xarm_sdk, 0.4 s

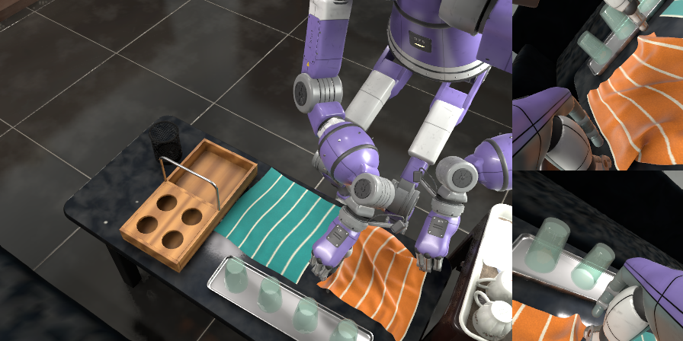R 472 81 492, 7 -1 -100, 98 -18 7, 6, tips 16 32 124, 16 61 125, 7 44 74, -10 40 66. L 312 246 491, -1 24 -97, -100 -7 0, 6, tips 15 -32 124, 15 -61 125, 6 -44 74, -10 -40 66. Base. Camera 958 252 1485, -49 -38 -79, -61 79 0
right.set_servo_cartesian([471.9, 81.5, 491.5, 175.8, -0.1, 79.8])
right.set_gripper_position(49)
right.move_thumb(15.5, 31.9, 124.4)
right.move_index(15.6, 61.2, 125.3)
right.move_middle(6.6, 43.7, 74.1)
right.move_ring(-10.0, 39.9, 65.9)
left.set_servo_cartesian([312.0, 246.1, 490.8, -179.8, 14.2, -85.7])
left.set_gripper_position(50)
left.move_thumb(14.9, -31.8, 124.1)
left.move_index(15.4, -61.2, 125.1)
left.move_middle(6.1, -43.6, 74.4)
left.move_ring(-10.0, -40.5, 65.7)
base.move(0.0, 0.0, 0.0)

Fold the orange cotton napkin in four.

right.set_servo_cartesian([472.8, 80.9, 467.6, 175.8, -0.1, 79.9])
right.move_thumb(15.5, 31.8, 124.4)
right.move_index(15.5, 61.2, 125.3)
right.move_middle(6.5, 43.7, 73.8)
right.move_ring(-10.0, 39.7, 65.3)
left.set_servo_cartesian([313.2, 247.4, 467.8, -179.8, 14.2, -85.7])
left.set_gripper_position(52)
left.move_thumb(15.0, -31.8, 124.1)
left.move_index(15.2, -61.7, 125.2)
left.move_middle(6.4, -43.7, 73.8)
left.move_ring(-10.0, -40.4, 65.6)
base.move(0.0, -0.1, 0.0)
